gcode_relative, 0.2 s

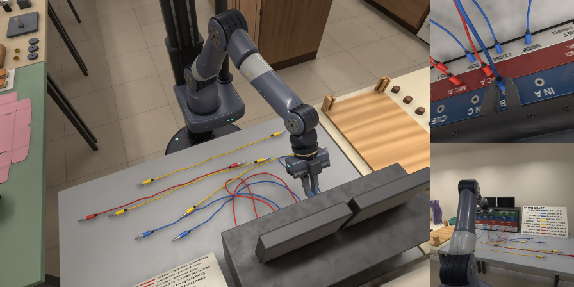R 700 128 153, 57 -1 -82, 2 100 1, 13. Base. Camera 927 -212 886, -56 16 -82, 36 93 -6

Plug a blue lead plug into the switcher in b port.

G91 G1 X10.2 Y-0.4 Z0.4 A0.0 B0.0 C0.0 S0.4
